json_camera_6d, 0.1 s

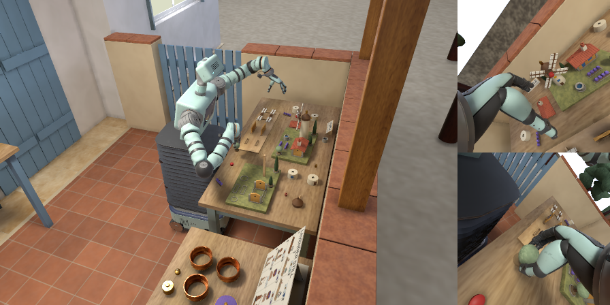R 47 -44 1940, 4 80 60, 30 -59 75, 35, tips 13 15 104, 20 64 105, 5 63 105. L 301 -385 2023, 4 80 60, -96 -14 26, 81, tips 13 10 103, 18 -89 104, 3 -90 105. Base. Camera 1231, -4 -80 -60
{"right": {"position": [0.047, -0.044, 1.940], "rotation": [-0.953, -0.147, 0.265, 0.300, -0.587, 0.752], "gripper": 0.035, "thumb": [0.013, 0.015, 0.104], "index": [0.020, 0.064, 0.105], "middle": [0.005, 0.063, 0.105]}, "left": {"position": [0.301, -0.385, 2.023], "rotation": [-0.290, 0.585, -0.758, -0.956, -0.142, 0.256], "gripper": 0.081, "thumb": [0.013, 0.010, 0.103], "index": [0.018, -0.089, 0.104], "middle": [0.003, -0.090, 0.105]}, "base": [0.000, 0.000, 0.000]}

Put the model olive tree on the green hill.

{"right": {"position": [0.045, -0.032, 1.895], "rotation": [-0.953, -0.148, 0.264, 0.299, -0.587, 0.752], "gripper": 0.020, "thumb": [0.014, 0.026, 0.103], "index": [0.020, 0.059, 0.104], "middle": [0.005, 0.057, 0.103]}, "left": {"position": [0.301, -0.385, 2.023], "rotation": [-0.290, 0.585, -0.757, -0.956, -0.142, 0.256], "gripper": 0.081, "thumb": [0.013, 0.010, 0.103], "index": [0.018, -0.089, 0.104], "middle": [0.003, -0.090, 0.105]}, "base": [0.000, 0.000, 0.000]}
